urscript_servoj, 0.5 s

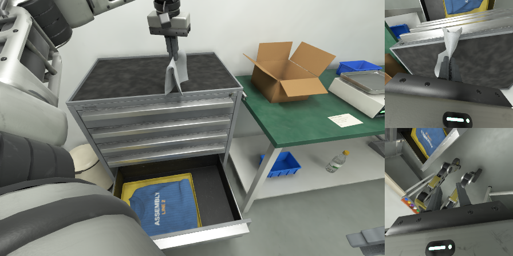R joints 89 48 -107 95 125 -69 7, 391 -147 544, -34 47 -81, 36 -73 -57, 35. L joints 121 62 -109 73 -85 94 36, 501 466 747, 15 9 -98, -46 89 1, 3. Torso joints 425. Base. Head 40 42. Camera 104 54 938, 57 48 -67, 64 -77 0
servoj([1.5495, 0.8459, -1.8651, 1.6636, 2.1802, -1.2103, 0.1161]) # right
rq_move(175) # right
servoj([2.1077, 1.0767, -1.9024, 1.2658, -1.4894, 1.6471, 0.6312]) # left
rq_move(247) # left
set_torso([0.425])
set_base([0.000, 0.000, 0.0000])
set_head([0.6968, 0.7330])

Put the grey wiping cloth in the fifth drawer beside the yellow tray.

servoj([2.0833, 1.0858, -1.8576, 1.4807, -1.4643, 1.6145, 0.5351]) # left
rq_move(242) # left
set_base([0.000, 0.000, 0.0002])
